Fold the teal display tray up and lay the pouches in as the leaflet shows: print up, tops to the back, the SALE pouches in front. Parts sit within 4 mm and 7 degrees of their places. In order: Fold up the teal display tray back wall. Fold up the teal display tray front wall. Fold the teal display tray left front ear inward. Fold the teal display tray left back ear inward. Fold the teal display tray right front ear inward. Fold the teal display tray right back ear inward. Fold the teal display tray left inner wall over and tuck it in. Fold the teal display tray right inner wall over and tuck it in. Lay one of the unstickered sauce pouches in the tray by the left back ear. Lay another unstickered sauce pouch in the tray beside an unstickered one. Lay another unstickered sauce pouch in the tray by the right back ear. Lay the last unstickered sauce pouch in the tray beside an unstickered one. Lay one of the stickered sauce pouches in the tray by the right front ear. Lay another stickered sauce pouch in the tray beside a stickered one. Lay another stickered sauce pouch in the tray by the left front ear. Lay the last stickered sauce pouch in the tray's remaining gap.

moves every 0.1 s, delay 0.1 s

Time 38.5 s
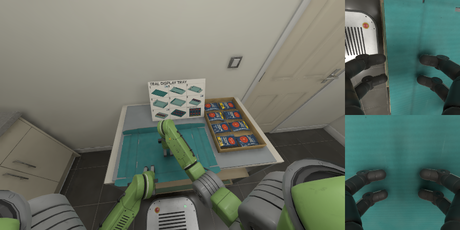C549 R489684334499600501511501401048t518469631i518533630m482533631r482468631e531630270 L466685289496596529489471595048t518532631i518468631m482468631r482532631e424633210

L499494510498500499500
L500489509496500499500i500501499m500501499
L500485510495500499500
Ri500503504 L499482513495500499500i500504498m500504498
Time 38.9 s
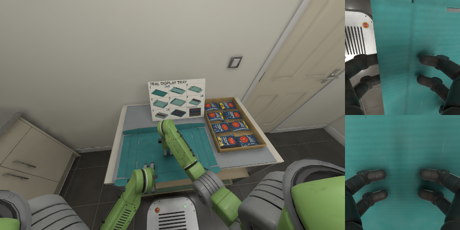C549 R489683334499600501511501401047t518469631i518532630m482532631r482468631e531630271 L466683292497597526489474596051t518532631i518465632m482465632r482532631e429634211

L499481517496500500500i500506497m500506497
L499481521i500508497m500509497
Rt500500501r500497502 L499485525i500510496m500510496
Rr500498502 L499491528i500512496m500512496
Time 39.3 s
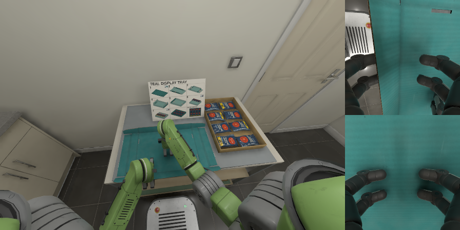C549 R489683334499600501511501401045t518470631i518531630m482530630r482465631e532630271 L465678297497598521489479597055t518532631i518461632m482461632r482532631e436635217

Rm500506503r500499502 L499498529499499500500i500513496m500513496
Ri500507504m500507503r500501502 L499504528i500513497m500513497
L499508524i500512498m500513498
Rt500499501i500508504m500508503r500502502 L499510520i500511499
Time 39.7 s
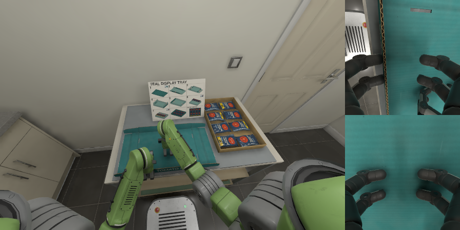C549 R489684335499600501511502401044t518469631i518530630m482529630r482464631e532630271 L464676306498598520489480597050t518532631i518466629m482465629r482532631e441636225

Rm500508503r500502502 L500508514i500510500m500511499
Ri500509505m500509503r500503502
Lm500511500
Ri500510504m500510502r500504501 L500502508i500509501
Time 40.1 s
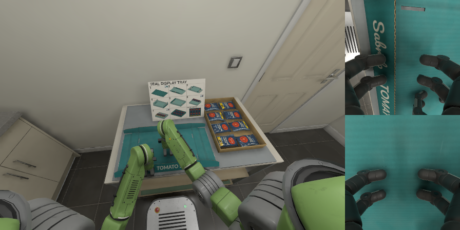C549 R489684335499600502511502401044t518470631i518530630m482530630r482465631e532631271 L464678309498598519489481597048t518532631i518468629m482467629r482532631e442637228

Rt500498501r500505501 L501497503500500500500
L501491497498500500500m500511500
Ri500510505m500508503r500505501 L500485489493499500500i500507500m500508500e501500505
Rt500497501i500510505r500505501e503503495 L495481482490499501500i500503500m500504500e502496505
